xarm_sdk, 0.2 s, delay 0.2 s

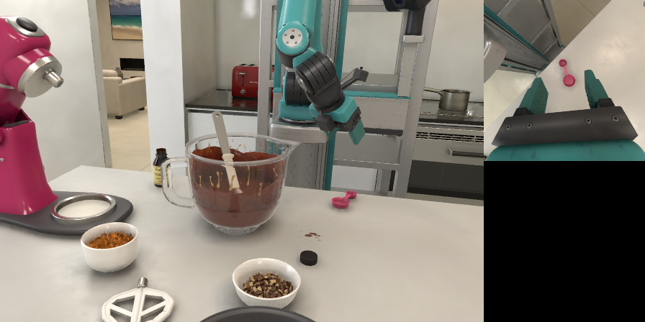R 468 24 194, -50 40 -77, 60 80 3, 62. Camera 1377 -13 418, -92 -22 -32, -23 97 1
arm.set_servo_cartesian([467.9, 23.7, 194.2, 177.9, -39.5, 144.8])
arm.set_gripper_position(561)

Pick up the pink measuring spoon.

arm.set_servo_cartesian([456.9, 48.0, 152.6, 184.6, -41.2, 157.1])
